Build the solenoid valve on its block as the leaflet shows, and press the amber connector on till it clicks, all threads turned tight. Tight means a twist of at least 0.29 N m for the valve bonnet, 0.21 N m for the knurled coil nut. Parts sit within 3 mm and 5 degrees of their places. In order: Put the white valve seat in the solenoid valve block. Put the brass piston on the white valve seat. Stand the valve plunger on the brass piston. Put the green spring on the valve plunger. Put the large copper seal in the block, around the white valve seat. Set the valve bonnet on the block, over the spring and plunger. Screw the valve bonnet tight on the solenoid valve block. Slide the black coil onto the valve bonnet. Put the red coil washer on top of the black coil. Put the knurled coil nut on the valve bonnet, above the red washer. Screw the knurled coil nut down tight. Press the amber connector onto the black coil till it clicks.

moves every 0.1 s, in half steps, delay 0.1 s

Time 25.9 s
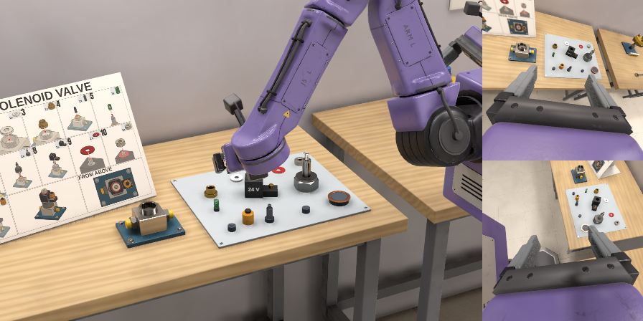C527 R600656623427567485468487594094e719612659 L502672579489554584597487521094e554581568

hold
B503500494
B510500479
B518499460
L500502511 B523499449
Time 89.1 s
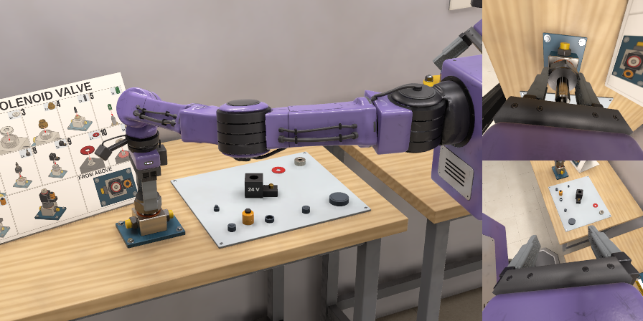C527 R606656638426567496482487597094e729612656 L449720623500600500479500598051e502647560

L503502499500652500500
L503502499500652500500
L503500499500652500500
L503500499500652500500
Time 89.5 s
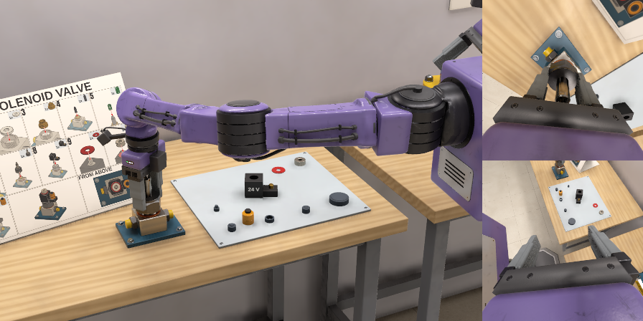C527 R606656638426567496482487598094e729613656 L449720624500600500558500582051e502647560

L503500499500652500500
L503500499500652500500
L501500498500652500500
L501500498500652500500
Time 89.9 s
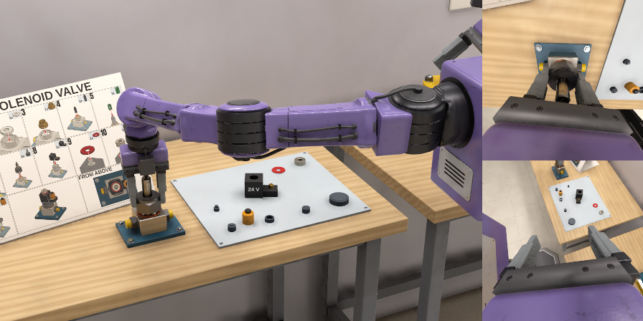C527 R606656638426567496482487598094e729613656 L449720624500600500599500513051e502647560

L501500498500652500500
L501498498500650500500
Re499500502 L501498498500650500500e501506498
L500498500500650500500
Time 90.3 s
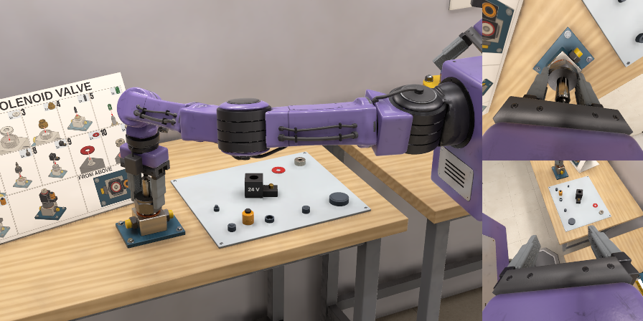C527 R606656638426567496482487598094e729613656 L449720624500600500570500429051e502647560

L500498500500644500500
L500498500500606500500
hold
hold
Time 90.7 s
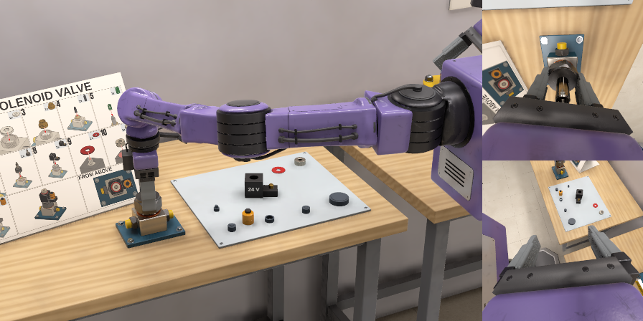C527 R606656638426567496482487597094e729613656 L449720623500600500507500400051e502647560

L500498500500508500500
hold
hold
hold
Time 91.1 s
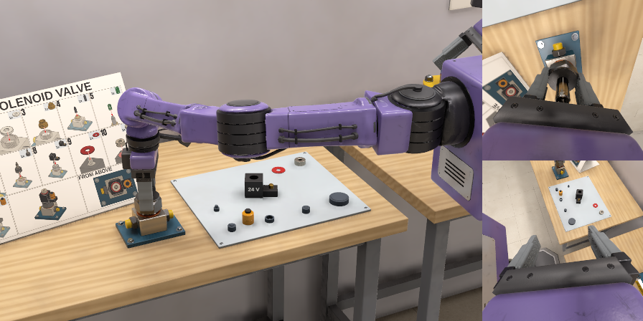C527 R606656638426567496482487597094e729613656 L449720623500600500501500400051e502647560

L500500500500500500517
hold
hold
L501500498
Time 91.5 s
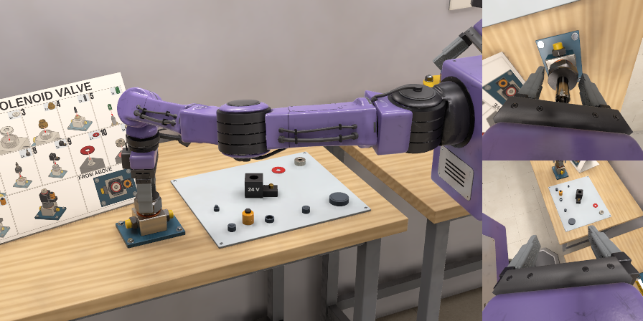C527 R606656638426567496482487597094e729613656 L449720624500600500501500400068e502647560

L501500498500476500500
L501500498500434500500
L500500500500392500500
L500500500500366500500
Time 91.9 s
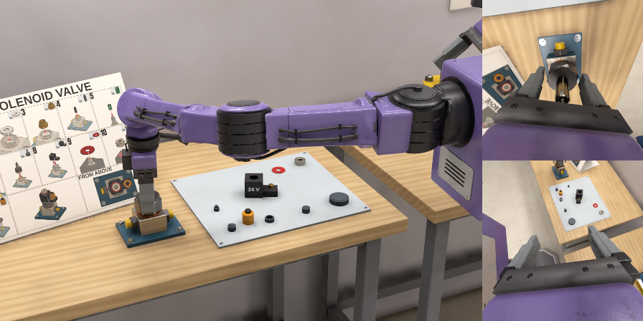C527 R606656638426567496482487597094e729613656 L449720623500600500518500402068e502647560

L500500500500356500500
L500500500500352500500
L500500500500352500500
L502498501500352500500
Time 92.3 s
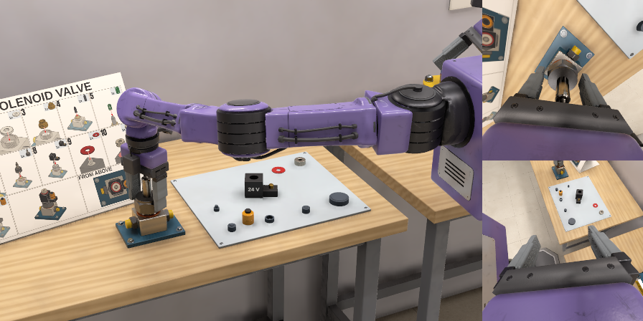C527 R606656638426567496482487597094e729613656 L449720623500600500582500442068e502647560

L502498501500352500500
L502500501500352500500
L500500500500352500500
L500500500500352500500
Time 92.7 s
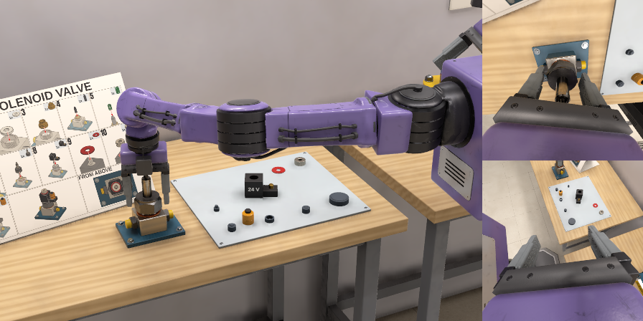C527 R606656638426567496482487597094e729613656 L449720624500600500598500519068e502647561

L500500500500352500500
L500500500500352500500
L500500500500352500500
L500498500500352500500
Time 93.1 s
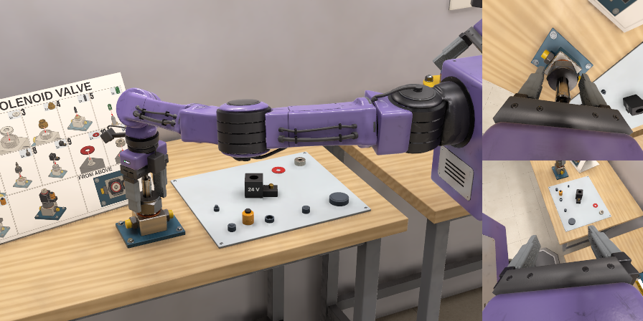C527 R606656638426567496482487597094e729613656 L449720623501600500554500584068e502647560

L500498500500352500500
Re499500502 L500500500500352500500e501508498
L500500500500352500500
L501500498498352499500
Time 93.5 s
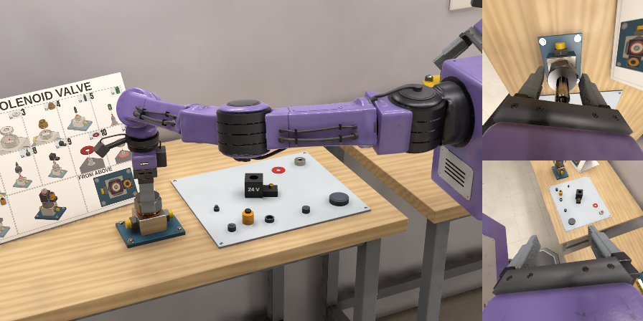C527 R606656638426567496482486597094e729613656 L449720624500600501467500595068e502648560

L501500498500352500500
L500500500500352500500
L500500500500352500500
L500500500500352500500
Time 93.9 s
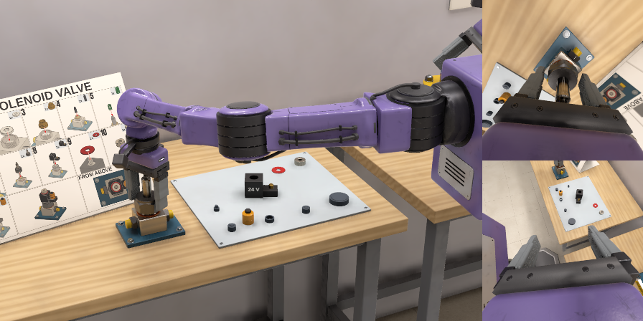C527 R606656638426567496482486597094e729613656 L449720623500600500409500542068e502648560

L500498500500352500500
L500500500500352500500
L500500500500376500500
L500500500500418500500
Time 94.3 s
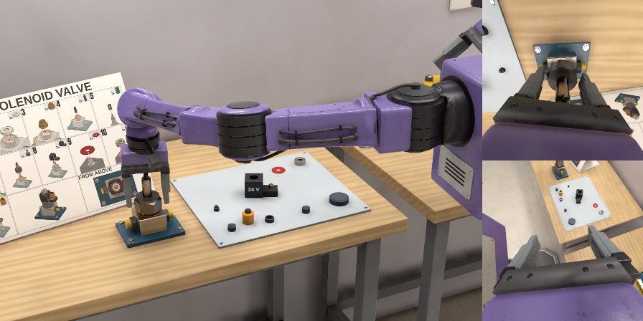C527 R606656638426567496482487597094e729613656 L449720623499600500404499474068e502648560

hold
hold
hold
hold
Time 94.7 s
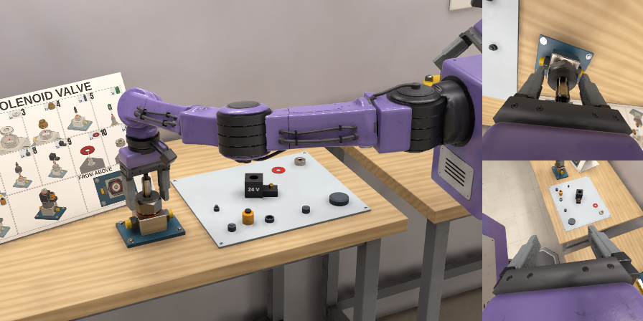C527 R606656638426567496482487597094e729613656 L449720623499600500414499450068e502648560

L500498500501500498478
hold
hold
L500500500500500500500
L500500500500508500494
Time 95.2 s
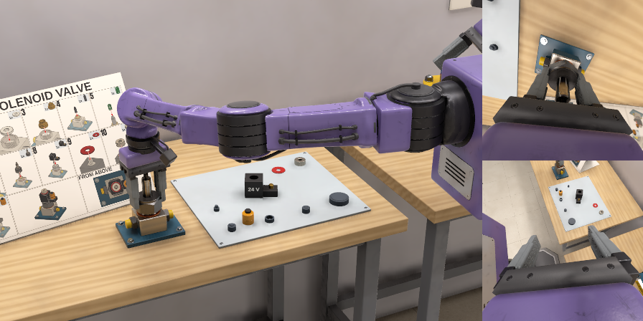C527 R606656638426567496482487598094e729613656 L449720624500600500414500449051e502648560

L500500500500544500500
L500500500500588500500
L500500500500624500500
L500500500500640500500
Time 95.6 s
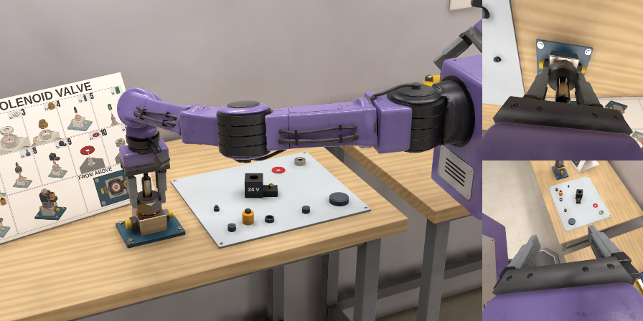C527 R606656638426567496482487597094e729613656 L449720624500600500403500474051e502648560

L500500500500646500500
L500500500500648500500
L500500500500648500500
L500500500500648500500
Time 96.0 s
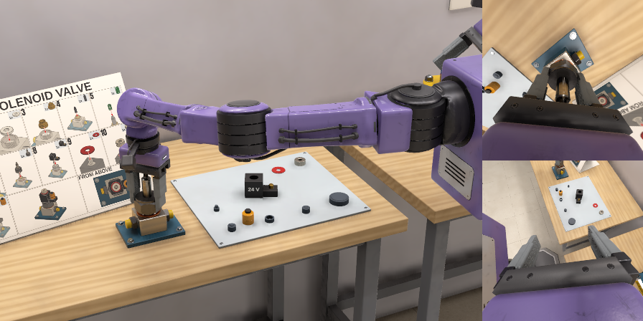C527 R606656638426567496482487597094e729613656 L449720624500600500413500550051e502648560

L500500500500648500500
Re500500500 L500500500500648500500e501506498
L500500500500648500500
L500500500500648500500
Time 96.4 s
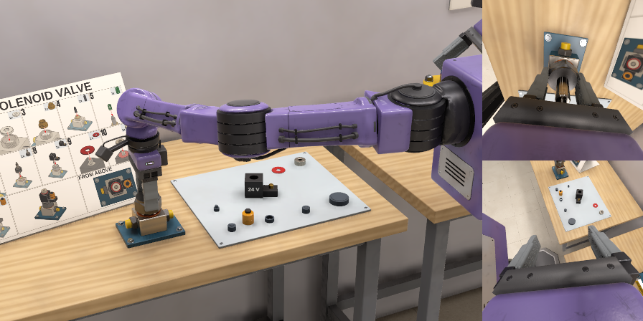C527 R606656638426567496482487597094e729613656 L449720624500600500476500597051e502647560

L500500500500648500500
L500500500500650500500
L500500500500650500500
L500500500500648500500
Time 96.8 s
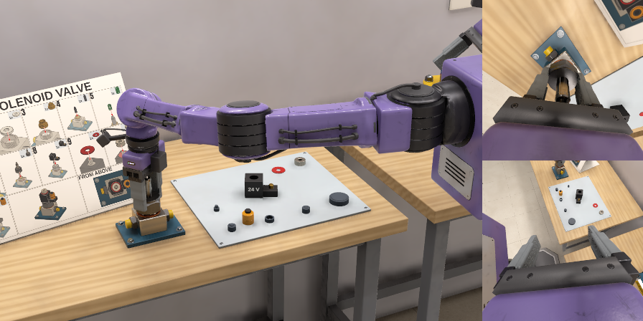C527 R606656638426567496482487597094e729613656 L449720623500600500553500585051e502648560

L500500500500648500500
L500500500500648500500
L500500500500648500500
L500500500500648500500
